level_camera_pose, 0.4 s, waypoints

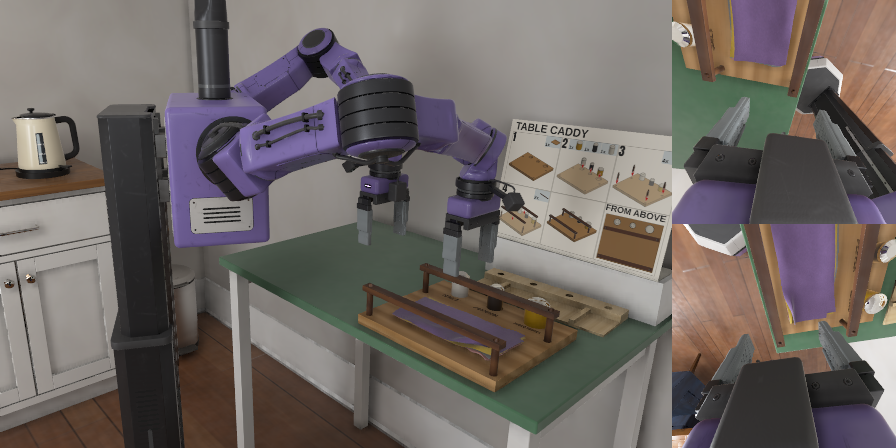R 244 365 967, 0 100 0, 75 0 66, 94. L 101 365 1128, 0 100 0, -74 0 -67, 94. Base. Camera 567, 0 29 96, 100 -1 0
R561591492500600500575500566094 L525591532500600500426500433094 B500500500

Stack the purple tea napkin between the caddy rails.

B397500500
